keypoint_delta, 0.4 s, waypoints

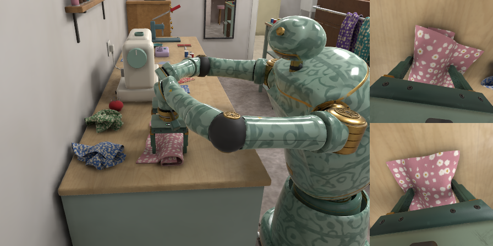R -62 539 1011, 0 100 0, 100 0 5, 92. L -51 538 860, 0 100 0, -100 0 -4, 92. Base. Camera 686, 0 46 89, 100 0 0

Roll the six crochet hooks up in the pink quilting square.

R488502500497500500506499500 L488501500497500500506499500 B500500500
